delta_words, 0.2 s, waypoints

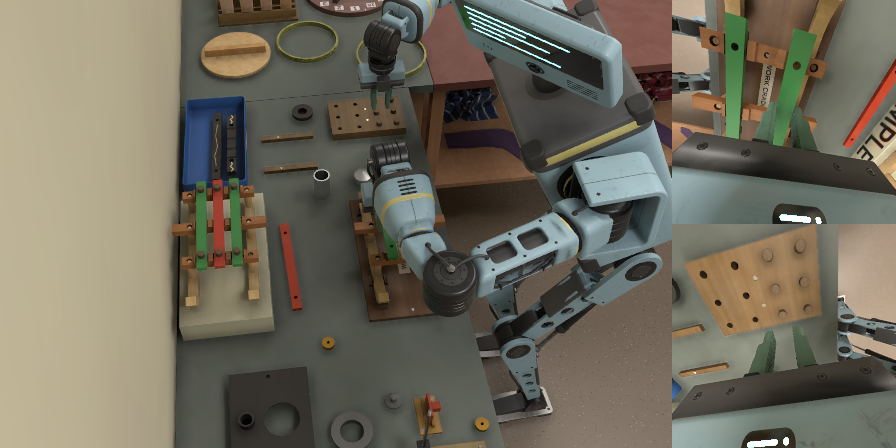R 95 1366 1527, 1 100 -1, 99 -1 12, 25. L 92 1341 1100, 0 100 -1, -99 0 -13, 21. Base. Camera 1459, -1 77 64, 100 2 0

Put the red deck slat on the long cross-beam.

R left 1 down 24 away 6 tipaway 0 L down 3 away 1 tipaway 0 close 21 B500500500
